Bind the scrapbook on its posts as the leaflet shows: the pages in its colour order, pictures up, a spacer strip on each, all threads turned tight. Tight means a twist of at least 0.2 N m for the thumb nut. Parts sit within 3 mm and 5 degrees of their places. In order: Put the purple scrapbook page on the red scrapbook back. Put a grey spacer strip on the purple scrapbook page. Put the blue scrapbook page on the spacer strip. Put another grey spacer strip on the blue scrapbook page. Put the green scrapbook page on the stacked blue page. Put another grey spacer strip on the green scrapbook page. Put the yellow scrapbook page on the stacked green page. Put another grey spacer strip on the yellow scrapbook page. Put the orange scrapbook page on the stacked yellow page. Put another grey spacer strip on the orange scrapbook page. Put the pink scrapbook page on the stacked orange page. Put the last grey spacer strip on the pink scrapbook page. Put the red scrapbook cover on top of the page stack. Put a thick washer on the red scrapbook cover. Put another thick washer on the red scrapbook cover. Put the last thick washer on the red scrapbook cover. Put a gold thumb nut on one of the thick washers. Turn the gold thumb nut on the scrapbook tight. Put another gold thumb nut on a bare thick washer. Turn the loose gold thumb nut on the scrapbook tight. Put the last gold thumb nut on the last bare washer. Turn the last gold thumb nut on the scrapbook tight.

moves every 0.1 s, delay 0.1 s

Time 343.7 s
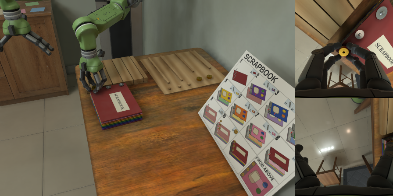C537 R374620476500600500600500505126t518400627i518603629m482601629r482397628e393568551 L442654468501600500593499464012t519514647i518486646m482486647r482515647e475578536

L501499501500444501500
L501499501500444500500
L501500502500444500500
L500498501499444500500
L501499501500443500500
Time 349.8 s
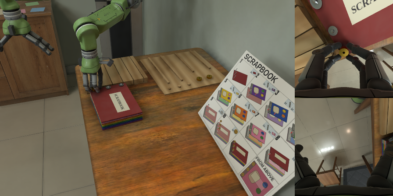C537 R374620476500600500600500505126t518400627i518603629m482601629r482397628e393568551 L441654467500600500500500400012t518514646i518486647m482486647r482514647e476579536

L501499501500444500500
L500499501500444500500
L501499502500443500500
L501499502500443500500
L501499501500444501500
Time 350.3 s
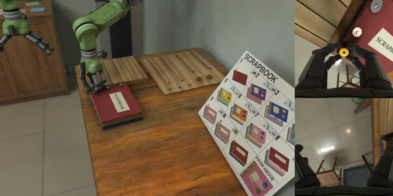C537 R374620476500600500600500505126t518400627i518603629m482601629r482397628e393568551 L441654468500600500586500448012t518514646i518486647m482486647r482514647e475576536

L501499500500444501500
L501499501500444500500
L501498501500444500500
L501499501500444500500e499495497
L501499501500444500500e500500498
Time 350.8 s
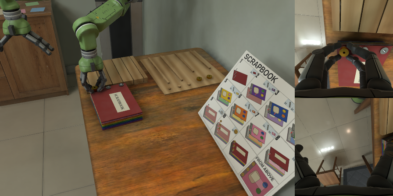C537 R374620476500600500600500505126t518400627i518603629m482601629r482397628e393568551 L441654467500600500589500546012t518514646i518486647m482486647r482514647e475572535

L501499501500444500500e500502499
L501500502500444501500
Re500499498 L501499501500444501500e500499498
R501499501 L501499501500444500500
L501499501500444500500
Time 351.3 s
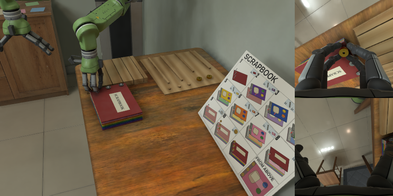C537 R374620476500600500600500505126t518400627i518603629m482601629r482397628e393569551 L441654468500600500507500600012t518514646i518486647m482486647r482514647e475572535

L501499501500443500500
L501499501500443500500
L501498501500444500500
L501499502500444501500
L501499501500444500500t500497500i500503500m500503500r500497500
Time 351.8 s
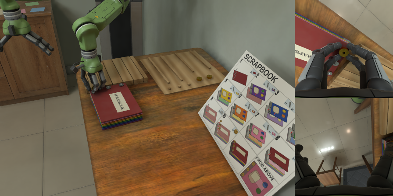C537 R374621476500600500600500505126t518400627i518603629m482601629r482397628e393569551 L441654467500600500418500557012t518514646i518486647m482486647r482514647e474568534

L501499501500444500500t500495500i500505500m500506500r500495500
L501499501500448500500i500506500
L501500502500466500500t500495500i500506500m500506500r500495500
Lt500495500i500506500m500506500r500495500
Lt500495500r500495500
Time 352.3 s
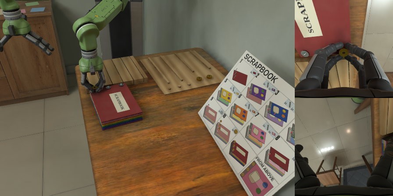C537 R374621476500600500600500505126t518400627i518603629m482601629r482397628e393569551 L441654467500600500405500470001t518509647i518492647m482491647r482509647e474565533

Lt500498499i500504498m500504498r500497499
L501499501500504500500t500496497i500509495m500509495r500492496e501504501
L501499501500523500500t500494496i500513493m500512493r500489494
L501499501500543500500i500512494
L501498501499554500500t500493497i500512495m500512495r500488495
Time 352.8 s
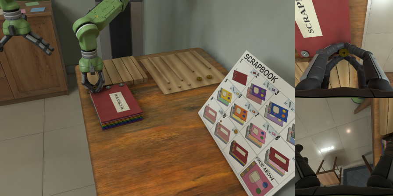C537 R374621476500600500600500505126t518400627i518603629m482601629r482397628e393569551 L441654467500600500400500491000t518506646i518494646m482495646r482507646e474567533

L501498501499556500500m500511495
L501498501500556500500
L501499501500557500500i500512494
L501499501500557501500
L501499501500557500500
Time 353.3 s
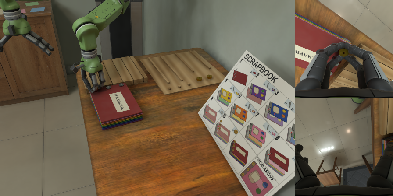C537 R374620476500600500600500505126t518400627i518603629m482601629r482397628e393569551 L441654467500600500432500574000t518506646i518494647m482495646r482507647e475570534

L501499501500556500500
L501499501500556500500
L501499501500556500500
L501499501500556500500
L501499501500557500500
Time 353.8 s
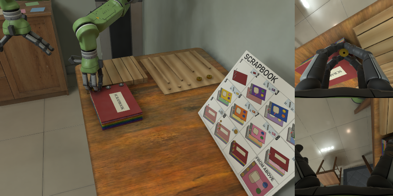C537 R374621476500600500600500505126t518400627i518603629m482601629r482397628e393569551 L441655467500600500528500596000t518506646i518495646m482495646r482507647e475573535

L501499501500557500500
L501499501500556500500
L501499501500556500500
L501499501500556500500
L501499501500557500500
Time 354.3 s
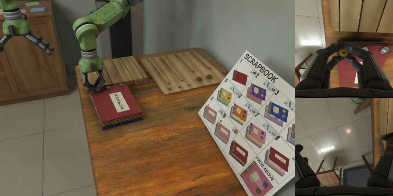C537 R374621476500600500600500505126t518400627i518603629m482601629r482397628e393569551 L441655467500600500597500526000t518506646i518495646m482495646r482507647e475576536

L501499501500556500500
L501499501500556500500
L501499501500556501500
L501499501500557501500
L501499501499557500500
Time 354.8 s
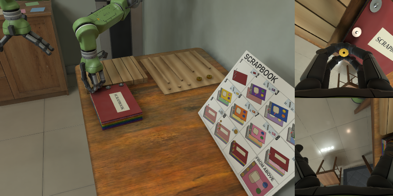C537 R374621476500600500600500505126t518400627i518603629m482601629r482397628e393569551 L441655467500600500572500431000t518506646i518494646m482495646r482507647e476579536

L501499501499557500500
L501499501500556500500
L501499501500556500500r500489494
L500499501500557500500t500497498i500507496m500506496r500493496
L500499501499553500500t500503500i500498499m500498499r500501499
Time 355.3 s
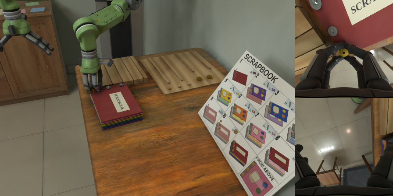C537 R374620476500600500600500505126t518400627i518603629m482601629r482397628e393569551 L442655467500600500478500402000t518506646i518494646m482495646r482507647e476581536

L501499501499533500500t500508501i500493500m500492501r500506500
L501499502500513500500i500493500m500491501r500507500
Lt500506501i500493501
Lt500502500i500496500
L502499501500496500500i500499500
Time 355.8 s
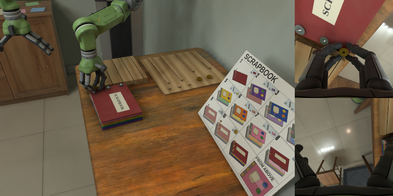C537 R374620476500600500600500505126t518400627i518603629m482601629r482397628e393569551 L441655468500600500433500426011t518514647i518487646m482487646r482513646e476582537

L501499501500477500500
L501500501500456500500
L501500501500446500500
L501499501500444500500
L501499501500444500500
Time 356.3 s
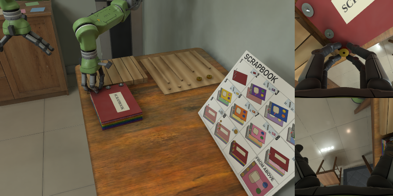C537 R374621476500600500600500505126t518400627i518603629m482601629r482397628e393569551 L441655467500600500480500402012t518514646i518486646m482486647r482514646e476581536

L501499501500444500500
L501499501500444500500
L501499501500444500500
L501499502500444500500
L501499502500444500500
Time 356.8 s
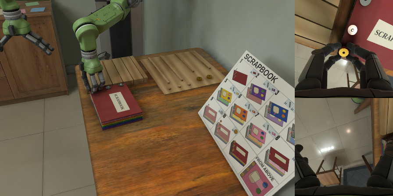C537 R374621476500600500600500505126t518400627i518603629m482601629r482397628e393569551 L441655467500600500573500432012t518514646i518486646m482486647r482514646e475578536

L501499501500444500500
L501499501500444500500
L501499501500444500500
L501499501500444500500e500496498
L501499501499443500500
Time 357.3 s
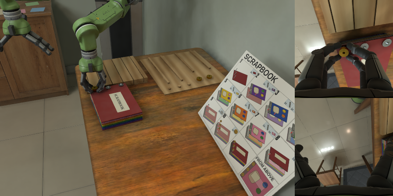C537 R374621476500600500600500505126t518400627i518603629m482601629r482397628e393569551 L442655468500600500597500526012t518514646i518486646m482486647r482514646e475574535

L501499501499444500500
L501499501500444501500e500498498
L501498501500444501500
Re500499498 L501499502500444500500e499499498
L500499501500444500500
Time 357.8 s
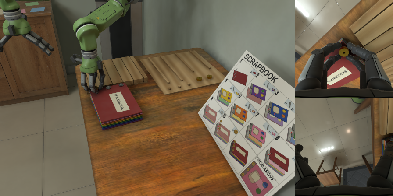C537 R374621476500600500600500505126t518400627i518603629m482601629r482397628e393569551 L442655467500600500527500596012t518514646i518486646m482486647r482514646e475573535

L501499501500443500500
L501499501500444500500
L501499501500444500500
L501499501500444500500
L501499502500444500500
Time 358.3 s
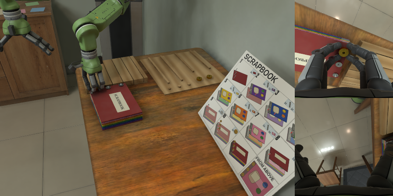C537 R374621476500600500600500505126t518400627i518603629m482601629r482397628e393569551 L441655467500600500432500574012t518514646i518486646m482486647r482514646e474570534

L501499501499444500500t500498500i500502500m500503500r500498500
L501499501499444500500t500495500i500504500m500505500r500496500
L501499501500447500500i500504500m500505500
L501499501500467500500t500495500i500505500m500505500r500496500
L501499501500487500500t500495500i500505500m500505500r500496500
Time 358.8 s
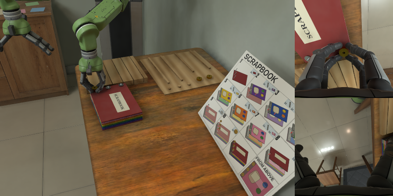C537 R374620476500600500600500505126t518400627i518603629m482601629r482397628e393569551 L441655467500600500402500482006t518510646i518489646m482489647r482511646e474566533

Lt500495500i500505500m500506499r500496500
Li500505500r500496500
L501499501500504500500m500503500r500496501e501504501
L501499501500523500500t500497498i500505497m500505498r500496498
L501499501500544500500t500494497i500509495m500509496r500493496
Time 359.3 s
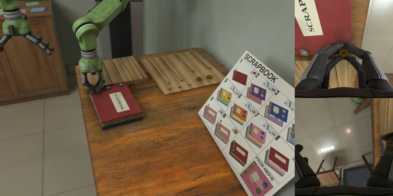C537 R374621476500600500600500505126t518400627i518603629m482601629r482397628e393569551 L441655467500600500404500473000t518506647i518493648m482493647r482508647e474567533

L501499501500554501500t500492497i500511495m500511495r500490495
L501499501500556501500t500492497i500512495m500511495r500489495
L501499501500556500500i500513495m500511495r500488495
L501499502499557500500t500492496i500514494m500511495
L501499501500557500500
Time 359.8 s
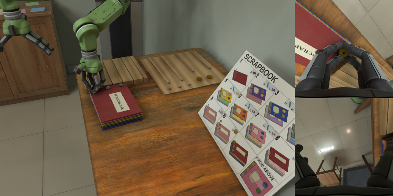C537 R374620476500600500600500505126t518400627i518603629m482601629r482397628e393569551 L442655467500600500419500559000t519504646i518493647m482496646r482508646e475571534

L501499501500557500500
L501499501500556500500
L501499502500556500500
L501499502500557500500
L501499502500557500500
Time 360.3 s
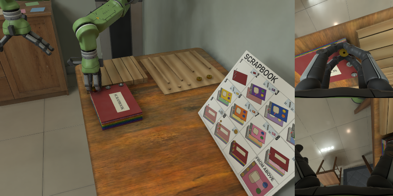C537 R374621476500600500600500505126t518400627i518603629m482601629r482397628e393569551 L441655467500600500520500598000t519503646i518494647m482496646r482508647e475575536

L501499501500556500500r500487494
L501499501500556500500
L501499501500557500500
L500499501500556500500
L500499501500556500500
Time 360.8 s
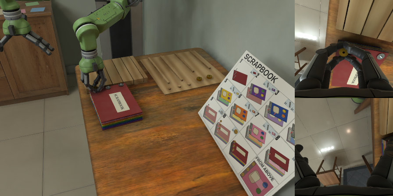C537 R375621476500600500600500505126t518400627i518603629m482601629r482397628e393569551 L442655467500600500590500544000t519503646i518493647m482497646r482508647e475577536

L500499501500557500500
L501499501500557500500
L501499502500556500500
L501499501500556500500
L501499501499556500500
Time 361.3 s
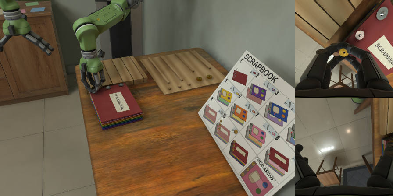C537 R374621476500600500600500505126t518400627i518603629m482601629r482397628e393569551 L441655468500600500584500446000t519502646i518494647m482497646r482508647e476580536

L501499501499556500500
L501499501500556500500
L501499501500557500500
L501499501500557500500i500512494r500489495
L501500501500557500500t499498499i500508496m500504497r500493497
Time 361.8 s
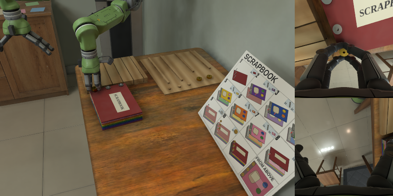C537 R374620476500600500600500505126t518400627i518603629m482601629r482397628e393569551 L441655467500600500498500400000t519502645i518493647m482498646r482506646e476582537

L501500501500553500500t499506500i500500498m500495500r500501499
L501499501499534501500t499511501i500494499m500489501r500506500
L501499501t499510501m500490501r500506500
L501499501500502500500
hold
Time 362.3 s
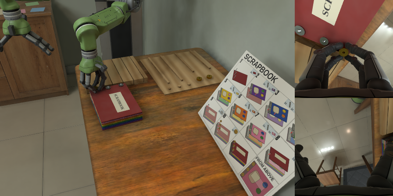C537 R374621476500600500600500505126t518400627i518603629m482601629r482397628e393569551 L441655467499600500432499426007t518512646i518489646m482489646r482511646e476584537

hold
L501499502500477500500
L501498502500455500500
L501498501500446500500
L501499501500446500500
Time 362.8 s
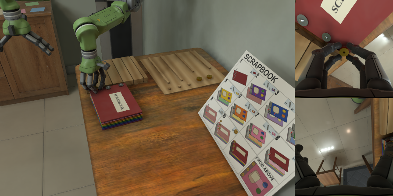C537 R374621476500600500600500505126t518400627i518603629m482601629r482397628e393569551 L441654468500600500458500409012t518514647i518487646m482486647r482514647e476583537

L502499501500445500500
L501498502500445500500
L501498502500445500500
L501499501500445500500
L501500501500445500500
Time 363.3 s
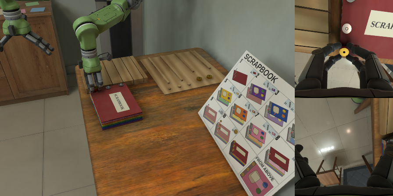C537 R374621476500600500600500505126t518400627i518603629m482601629r482397628e393569550 L441654468500600500562500421012t518514647i518487646m482486647r482514647e476580537

L501499501500446500500
L501499501500445500500
L501499501500445500500t500502500i500497500m500497500r500503500
L501499501500445501500t500508500i500491500m500492500r500508500
L501499501500446501500t500509500i500490500m500491500r500509500
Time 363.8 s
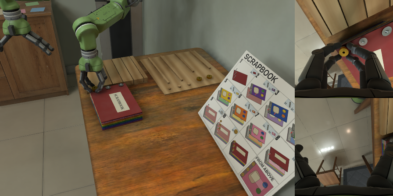C537 R374621476500600500600500505126t518400627i518603629m482601629r482397628e393569550 L441654468500600500600500509014t518515647i518485646m482485647r482515647e475576536

L501499502500445500500e500496498
L501499501500445500500m500496500
L501499501500446500500
Re500499498 L501499501500446500500e500501499
L501499501500445500500
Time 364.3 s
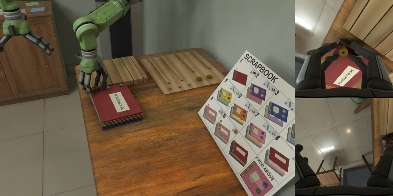C537 R374621476500600500600500505126t518400627i518603629m482601629r482397628e393569551 L442654468500600500555500584031t518523647i518476646m482477647r482523647e475574535

L502500502500448500500
L506498501499467500500
L510500502
L512500502
L510500503
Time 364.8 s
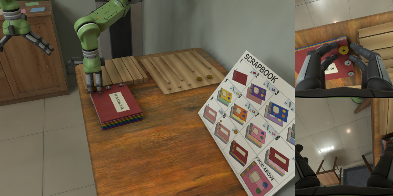C537 R374621476500600500600500505126t518400627i518603629m482601629r482397628e393569551 L443654468500600499489501599031t518523647i518476646m482477647r482523647e476574536

L506499502
L503500501
hold
hold
hold
